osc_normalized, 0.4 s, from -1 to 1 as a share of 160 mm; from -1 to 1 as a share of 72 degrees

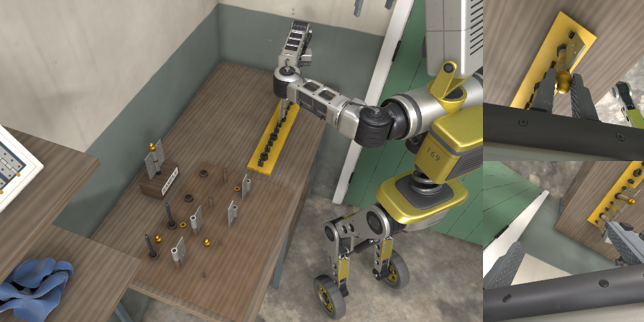R 404 -5 477, 0 0 -100, 0 100 0, 110. L 559 157 148, 0 0 -100, -45 -89 0, 20. Base. Camera -488 846 1082, 59 -26 -76, -40 -92 0

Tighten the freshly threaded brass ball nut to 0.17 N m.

[0.000, 0.000, 0.000, 0.000, 0.000, 0.000, -1.00, 0.000, 0.001, -0.001, 0.002, 0.001, -0.706, 0.99, 0.000, 0.000, 0.000]
